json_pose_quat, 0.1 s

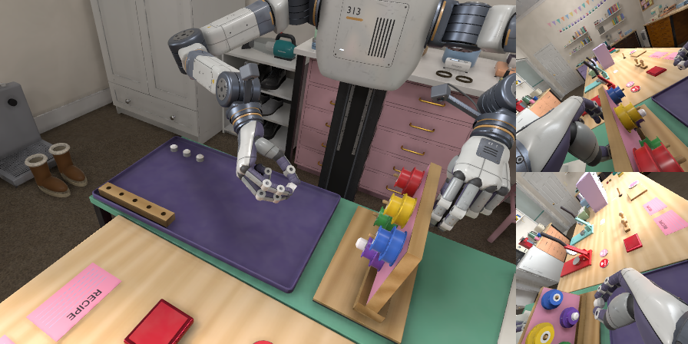R 636 -8 157, 5 92 -38, 91 -20 -37, 12, tips 14 33 124, 23 59 125, 6 62 125, -10 43 56, -22 42 51. L 588 239 162, 28 -15 -95, -96 4 -29, 46, tips 15 -16 124, 24 -77 126, 7 -77 125, -10 -40 66, -21 -39 59. Base. Camera 1086 122 535, -73 -31 -60, -43 90 6
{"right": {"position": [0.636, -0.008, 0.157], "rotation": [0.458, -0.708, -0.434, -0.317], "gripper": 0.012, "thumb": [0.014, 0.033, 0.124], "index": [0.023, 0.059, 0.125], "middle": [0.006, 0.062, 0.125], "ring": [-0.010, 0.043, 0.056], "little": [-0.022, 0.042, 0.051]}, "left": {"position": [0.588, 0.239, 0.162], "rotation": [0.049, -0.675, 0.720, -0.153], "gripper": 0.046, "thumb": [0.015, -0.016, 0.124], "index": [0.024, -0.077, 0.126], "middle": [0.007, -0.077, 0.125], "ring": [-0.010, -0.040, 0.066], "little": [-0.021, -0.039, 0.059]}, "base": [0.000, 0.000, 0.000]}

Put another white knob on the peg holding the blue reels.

{"right": {"position": [0.658, 0.029, 0.169], "rotation": [0.511, -0.671, -0.398, -0.362], "gripper": 0.000, "thumb": [0.015, 0.040, 0.122], "index": [0.023, 0.055, 0.124], "middle": [0.006, 0.059, 0.124], "ring": [-0.010, 0.043, 0.055]}, "left": {"rotation": [0.049, -0.674, 0.721, -0.154], "thumb": [0.015, -0.015, 0.125]}}
